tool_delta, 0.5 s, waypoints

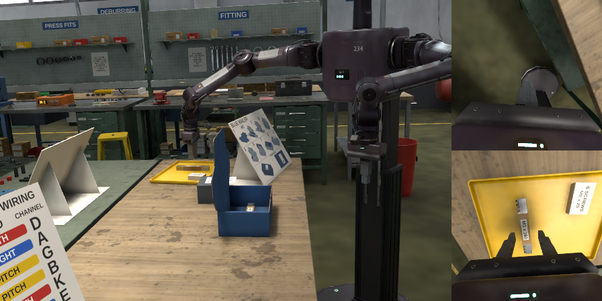R -179 500 2077, -1 100 0, -25 0 -97, 48. L 424 437 1385, 0 100 0, -70 0 71, 0. Base. Camera 575, -1 23 97, 100 5 0

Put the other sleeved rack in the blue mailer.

R497494502500499500500 L500500500500500500501 B500500500
